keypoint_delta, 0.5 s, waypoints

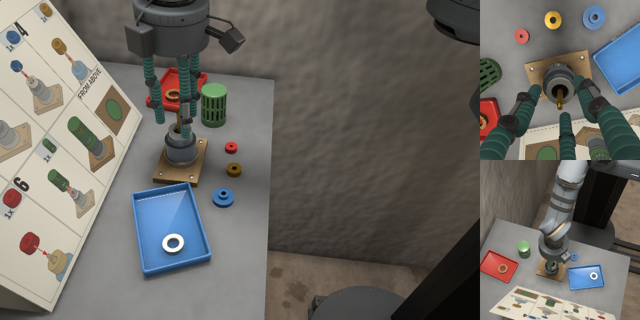R -78 378 480, 0 100 0, 41 0 -91, 50. Base. Camera 485, 5 70 71, 100 -7 0

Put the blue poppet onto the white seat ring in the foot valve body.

R522440477499501504503501496 B500500500
